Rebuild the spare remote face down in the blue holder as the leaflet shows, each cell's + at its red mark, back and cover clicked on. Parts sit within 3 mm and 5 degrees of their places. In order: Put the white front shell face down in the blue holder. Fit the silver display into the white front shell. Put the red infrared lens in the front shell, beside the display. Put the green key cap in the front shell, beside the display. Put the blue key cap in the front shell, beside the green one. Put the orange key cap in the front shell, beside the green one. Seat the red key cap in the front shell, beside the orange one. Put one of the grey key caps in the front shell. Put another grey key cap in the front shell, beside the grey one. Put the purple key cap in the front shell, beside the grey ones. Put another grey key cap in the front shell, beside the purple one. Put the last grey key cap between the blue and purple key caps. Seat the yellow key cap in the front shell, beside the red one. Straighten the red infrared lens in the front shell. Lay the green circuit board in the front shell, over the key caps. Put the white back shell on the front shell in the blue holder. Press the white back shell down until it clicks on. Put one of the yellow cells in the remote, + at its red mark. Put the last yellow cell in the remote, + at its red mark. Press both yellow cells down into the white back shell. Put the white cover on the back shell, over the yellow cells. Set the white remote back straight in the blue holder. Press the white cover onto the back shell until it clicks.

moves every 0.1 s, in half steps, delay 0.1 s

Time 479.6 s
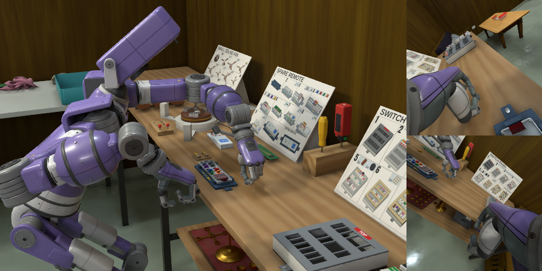C519 R481640519500600499595500532007t518531607i518563608m506543574r490540566e389614506 L532665599500600500461500592000t518465607i520446608m507455563r490456556e493608688

hold
hold
hold
L500506500
L500510500
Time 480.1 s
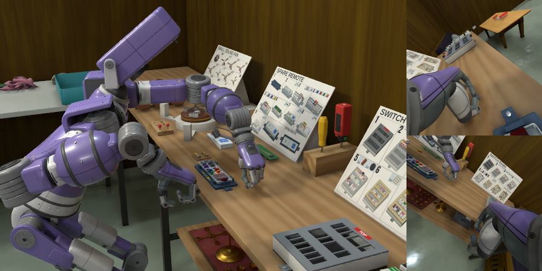C519 R481639519500600499595500532007t518531607i518563608m506543574r490540566e389614506 L532666598500600499460501592000t518465607i520446608m507455563r490456556e493608688

L500516500
L500520500
L500520500501500501500
L500514500
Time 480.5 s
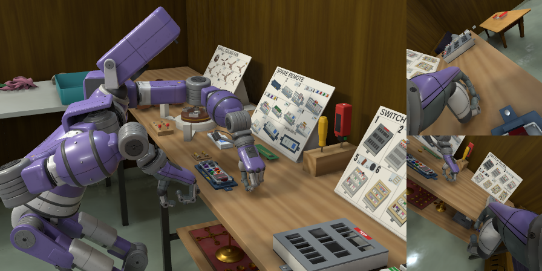C519 R481639519500600499595500532007t518531607i518563608m506543574r490540566e389614506 L532669598500600500460501592000t518465607i520446608m507455563r490456556e493610688

L500508500
hold
L500502500
hold
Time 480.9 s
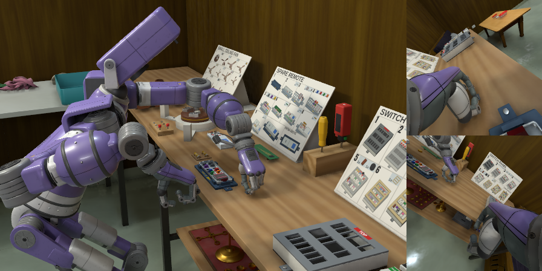C519 R481639519500600499595500532007t518531607i518563608m506543574r490540566e389614506 L532671598500600500460500592000t518466607i520446608m507455563r490456556e493611688

hold
Lt501496499i500504498
Lt500500501i500501500
Lt500501500i500499500
Lt500502500i500498500
Lt500503500i500497500
Lt500503500i500497500
Lt499508500i499490500m500501504r500502504
Lt499505500i498490500m500502507r500503506
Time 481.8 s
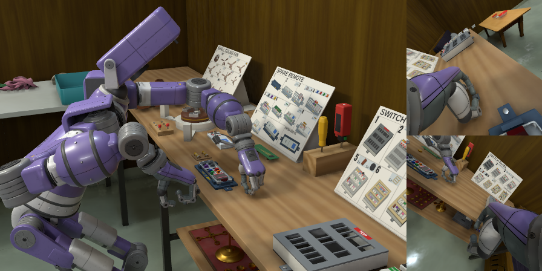C519 R481639519500600499595500532007t518531607i518563608m506543574r490540566e389614506 L532671598500600500460500592007t518470607i520441608m507456563r490457557e493611688

Lt499502500m500501509r500503507
Lr500501505
Lm499499504r500500504
Li499500500
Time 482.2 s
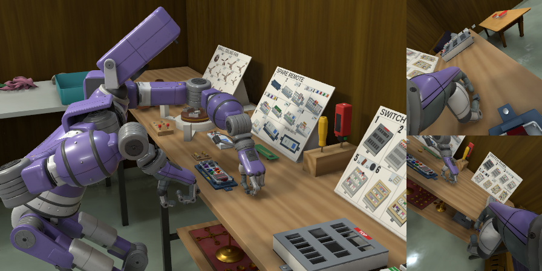C519 R481639519500600499595500532007t518531607i518563608m506543574r490540566e389614506 L532671598500600500460500592012t517473607i518433608m507457572r490460564e493611688

Lm500500502
Lm500500501
hold
L500498500
L500492500
L500480500
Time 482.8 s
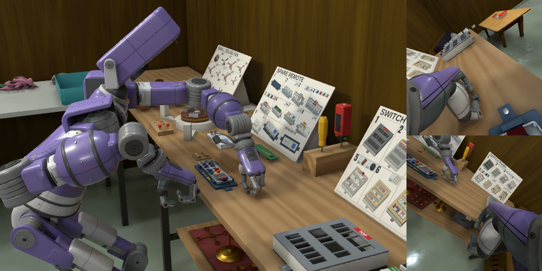C519 R481639519500600499595500532007t518531607i518563608m506543574r490540566e389614506 L532670598500600500460500592012t517473607i517433608m506457574r490460566e493611688

L501466501500498500500
L502446506500494500500
L503426513501488499500e496450511
L507416517500478500500e492438518
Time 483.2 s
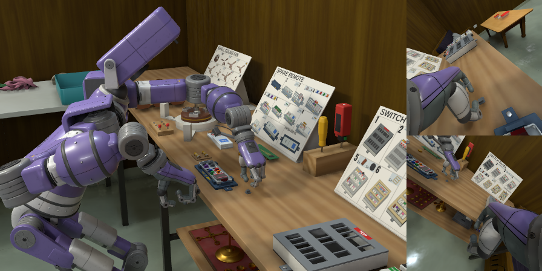C519 R481639519500600499595500532007t518531607i518563608m506543574r490540566e389614506 L533660600500600500456500590012t517473607i517433608m506457574r490460566e493605689

L509424522500466500500
L507444523500454500500
L507464523500444500500
L509480522500438500500
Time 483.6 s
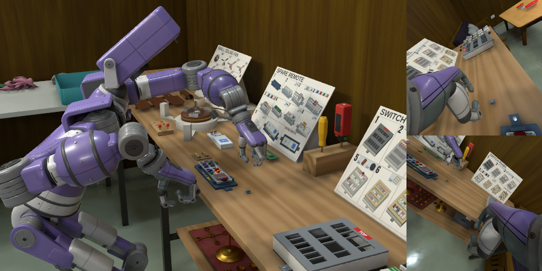C519 R481639519500600499595500532007t518531607i518563608m506543574r490540566e389614506 L534648604500600500431500573012t517473607i517433608m506457574r490460566e491594692

L509488522500432500500
L507490520500434500500e498468480
L507492517500438500500e499470477
L508492515501450499500
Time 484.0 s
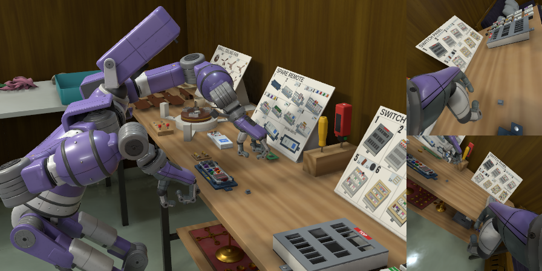C519 R481639519500600499595500532007t518531607i518563608m506543574r490540566e389614506 L536645609500600500406500534012t517473607i517433608m506457574r490460566e491588689

L504494510501464499500
L501498507501478501500
hold
hold
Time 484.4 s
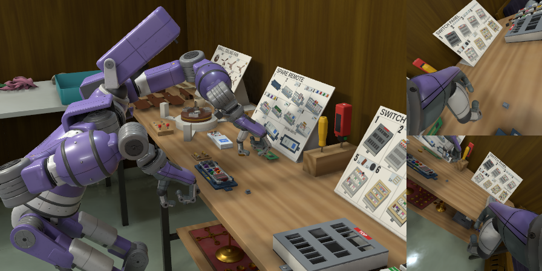C519 R481639519500600499595500532007t518531607i518563608m506543574r490540566e389614506 L537645610500600500401500516012t517473607i517433608m506457574r490460566e491586687

hold
B500499501
B499497504
B498492508
B496488512
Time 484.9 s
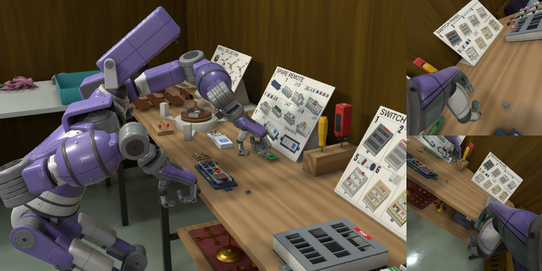C519 R482639518500600499594500533007t518531607i518563608m506543574r490540566e390614505 L537645611500600500401500515012t517473607i517433608m506457574r490460566e490586686

B495483516
B494479520
B493475523
B492473526
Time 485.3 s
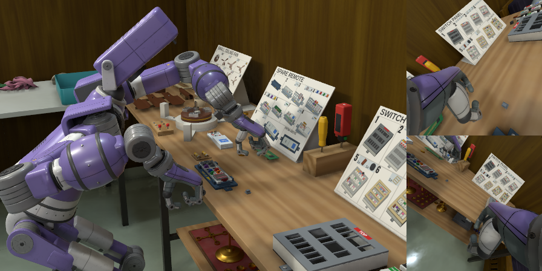C519 R486639514500600499593500538007t518531607i518563608m506543574r490540566e395614496 L536645609500600500401500510012t517473607i517433608m506457574r490460566e485586683

B492469530
B491466533
L501500499 B491464535
B490462536
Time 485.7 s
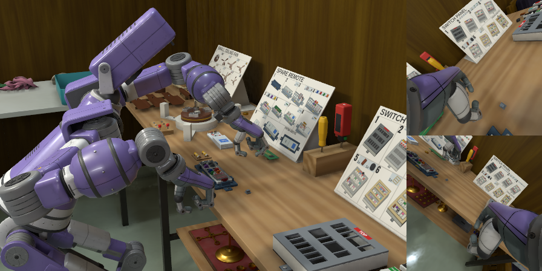C519 R493639509500600499589500546007t518531607i518563608m506543574r490540566e404614482 L534645608500600500400500501012t517473607i517433608m506457574r490460566e477586676

B490460538
B489459539
B489460539
B489460539
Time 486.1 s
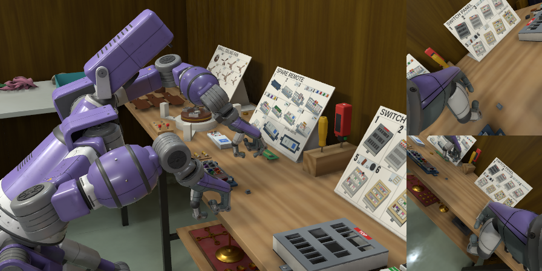C519 R503639503500600499583500556007t518531607i518563608m506543574r490540566e417614467 L532645606500600500401500490012t517473607i517433608m506457574r490460566e467586667

B490461538
B490461537
B490463536
B491465533
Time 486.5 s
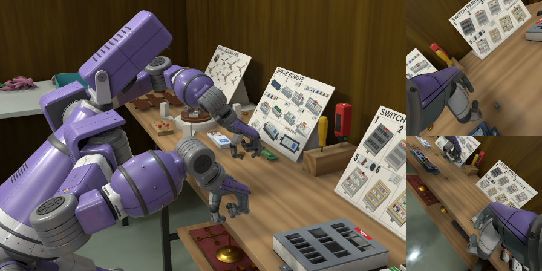C519 R513640498500600500577500564007t518531607i518563608m506543574r490540566e431614453 L531645604500600500402500479012t517473607i517433608m506457574r490460566e460586658

B491466532
B492470529
B493473527
B494477523
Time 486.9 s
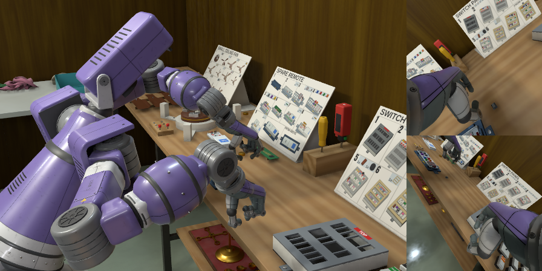C519 R521640495500600500571500571007t518531607i518563608m506543574r490540566e444614443 L530644602500600500404500471012t517473607i517433608m506457574r490460566e454586650

B494480519
B495484515
B496488511
B498492507
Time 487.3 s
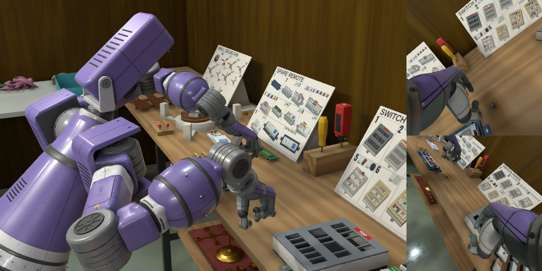C519 R525639494500600500567500574007t518531607i518563608m506543574r490540566e451614438 L529644601500600500406500466012t517473607i517433608m506457574r490460566e452586645

hold
hold
hold
hold
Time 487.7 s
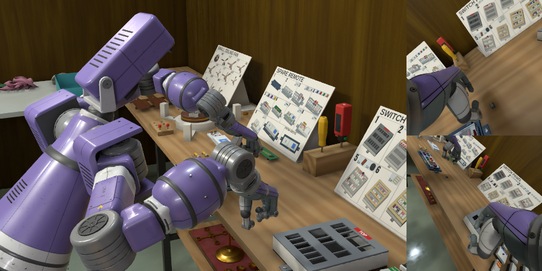C519 R526639494500600500567500574007t518531607i518563608m506543574r490540566e452614438 L529645601500600500406500466012t517473607i517433608m506457574r490460566e452586645

hold
L500536500
L501570501t500497499i500503499
L501588501t500499500i500502500
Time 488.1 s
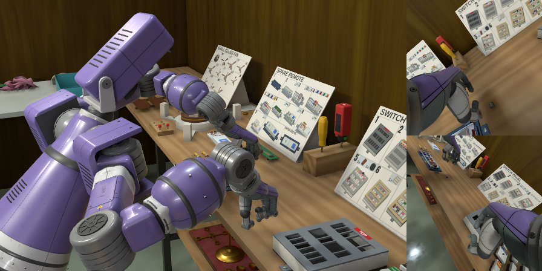C519 R526639494500600500567500574007t518531607i518563608m506543574r490540566e451614438 L529652601499600500406499466012t517472607i517434608m506457574r490460566e453590645

L501582501t500497499i500503499e511538498
L500554500499500499500t500501500i500501500e506526500
Li500499500e500512503
Lt500501500i500499500
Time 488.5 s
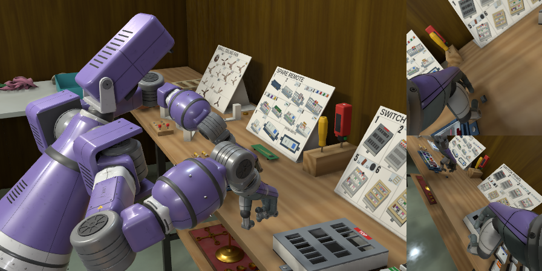C519 R526639494500600500567500574007t518531607i518563608m506543574r490540566e452614438 L529663601500600500406500466010t517471606i518435608m506457574r490460566e454596645

hold
L500504500
L504512496500496500500
L507524493501494499500
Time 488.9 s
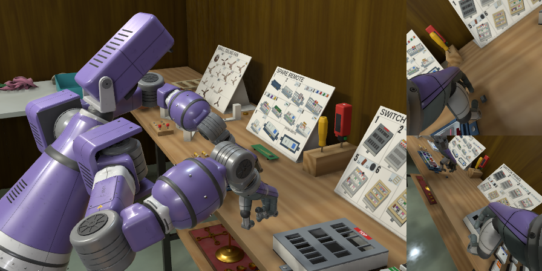C519 R526639494500600500567500574007t518531607i518563608m506543574r490540566e452614438 L530663601500600500406500465010t517471606i518435608m506457574r490460566e454597645

L509532492
L506534495501498501500
L503528497500498500500
L500518500500498500500e503506497
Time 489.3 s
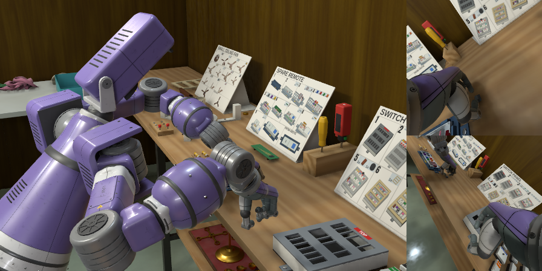C519 R526639494500600500567500574007t518531607i518563608m506543574r490540566e452614438 L531670600500600500407500463010t517471606i518435608m506457574r490460566e457601643

L500508500e501500499
Le500498500
hold
hold
L499500499t500498500i500503500
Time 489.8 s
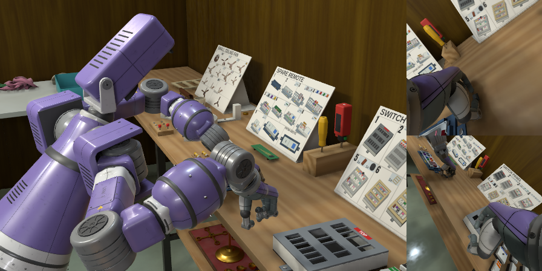C519 R526639494500600500567500574007t518531607i518563608m506543574r490540566e452614438 L531671600500600500407500462010t517471606i518435608m506457574r490460566e457601642

Lt500495500i500505500
L499500499
Li501505500
Li501505500
